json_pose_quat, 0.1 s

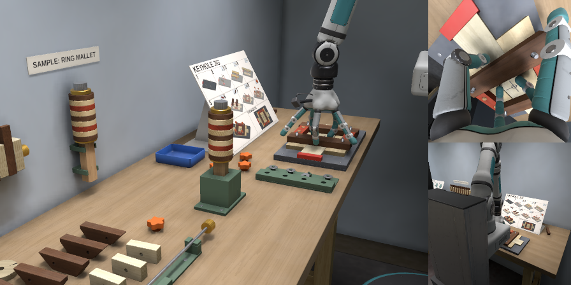R 405 140 894, -1 0 -100, 0 -100 0, 66, tips 0 -41 146, 104 -34 137, 25 33 146, -24 33 146, -106 -35 135. Base. Camera 128 1429 1309, 42 -85 -32, -90 -44 -1
{"arm": {"position": [0.405, 0.140, 0.894], "rotation": [0.001, -1.000, 0.000, 0.003], "gripper": 0.066, "thumb": [0.000, -0.041, 0.146], "index": [0.104, -0.034, 0.137], "middle": [0.025, 0.033, 0.146], "ring": [-0.024, 0.033, 0.146], "little": [-0.106, -0.035, 0.135]}, "base": [0.000, 0.000, 0.000]}

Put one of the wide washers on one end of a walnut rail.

{"arm": {"position": [0.404, 0.139, 0.918], "thumb": [0.000, -0.041, 0.147], "index": [0.111, -0.037, 0.130], "middle": [0.025, 0.033, 0.147], "ring": [-0.024, 0.033, 0.147], "little": [-0.109, -0.036, 0.133]}}
